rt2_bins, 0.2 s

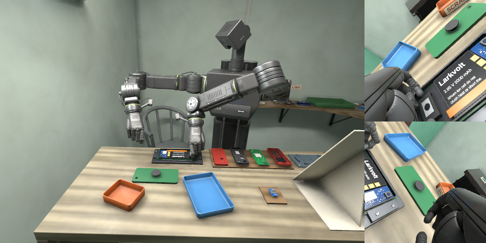R 505 -302 71, 0 0 -100, 78 63 -1, 7, tips 14 25 90, 15 53 91, 5 36 63, -8 33 56, -18 33 50. L 435 -105 16, 0 0 -100, -94 -33 0, 23, tips 13 -15 91, 13 -64 91, 5 -37 62, -8 -34 55, -18 -33 50. Base. Camera 1083 74 441, -87 -30 -38, -34 94 2

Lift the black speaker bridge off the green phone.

0 128 128 128 128 128 128 232 128 128 128 128 128 128 128 128 128 128 128 128 128 128 128 128 128 128 128 128 128 193 128 129 128 129 130 128 128 128 128 128 128 128 128 128 128 128 128 128
